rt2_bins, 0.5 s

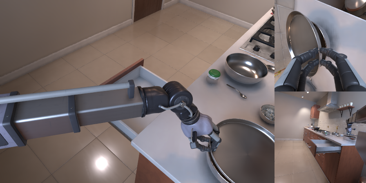R 141 -867 262, -17 -61 -77, 18 75 -63, 0, tips 19 -7 146, 18 5 145, -18 4 145, -18 -8 147. Camera -174 -563 846, 69 -9 -72, -6 -100 7

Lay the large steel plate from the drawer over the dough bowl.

0 127 128 114 126 129 128 255 128 128 128 128 128 128 128 129 129 128 129 127
